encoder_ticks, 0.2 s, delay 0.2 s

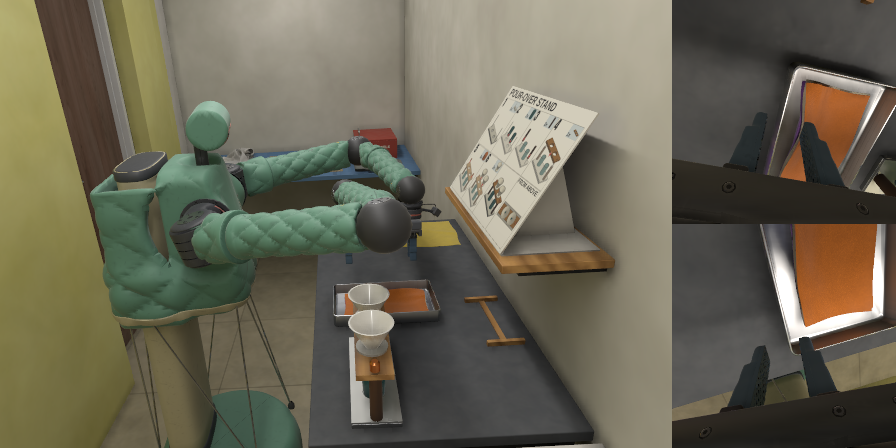R joints 106 34 -101 136 99 -89 102, 486 -63 944, -1 -17 -99, -5 -98 17, 31. L joints 95 27 -93 108 -84 78 -101, 688 -71 943, -1 -17 -99, -4 -98 17, 35. Torso joints 576. Base. Camera 398 -1450 1626, 4 93 -38, 100 -6 -6
3248,2439,894,3594,3171,1038,3210,31,3132,2353,991,3282,1089,2940,895,35,576,0,0,2048

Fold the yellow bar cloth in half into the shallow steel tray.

3241,2411,894,3565,3156,1053,3161,44,3134,2390,981,3284,1079,2949,913,44,578,0,0,2048
